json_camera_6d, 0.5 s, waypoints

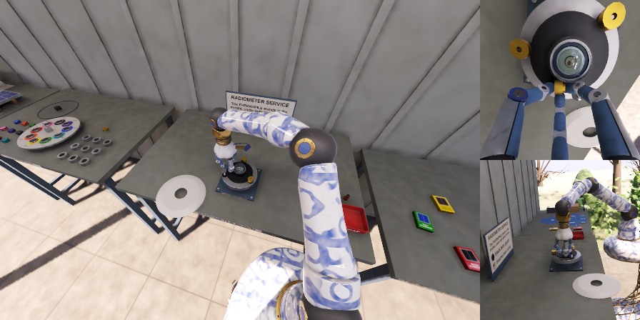R -53 28 762, 6 67 74, -55 64 -54, 13, tips 0 -18 147, 15 8 147, -7 4 147. Base. Head 17 48. Camera 673, 0 -67 -74
{"arm": {"position": [-0.053, 0.028, 0.762], "rotation": [0.833, 0.375, -0.407, -0.550, 0.640, -0.536], "gripper": 0.013, "thumb": [0.000, -0.018, 0.147], "index": [0.015, 0.008, 0.147], "middle": [-0.007, 0.004, 0.147]}, "base": [0.000, 0.000, 0.000], "head": [0.289, 0.839]}

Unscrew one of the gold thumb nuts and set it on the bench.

{"arm": {"position": [-0.053, 0.028, 0.762], "rotation": [0.833, 0.375, -0.408, -0.550, 0.640, -0.536], "gripper": 0.000, "thumb": [0.000, -0.010, 0.143], "index": [0.003, 0.001, 0.141], "middle": [0.001, -0.001, 0.142]}, "base": [0.000, 0.000, 0.000], "head": [0.287, 0.839]}
